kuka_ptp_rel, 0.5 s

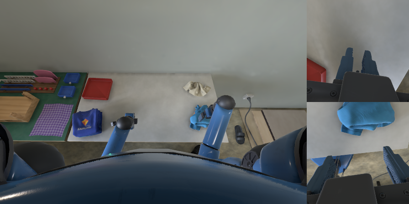R joints 23 -5 116 0 -110 -27, 374 -342 213, 2 -1 -100, 7 -100 1, 92. L joints -18 -21 115 -7 -69 -73, 390 142 153, 44 -2 -90, -90 3 -44, 20. Torso joints 837. Base. Camera 95 0 964, 47 0 -88, 1 -100 0

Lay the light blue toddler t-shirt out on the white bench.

R: PTP_REL {A1 2.57, A2 1.78, A3 -1.75, A4 0.26, A5 -1.09, A6 1.14}
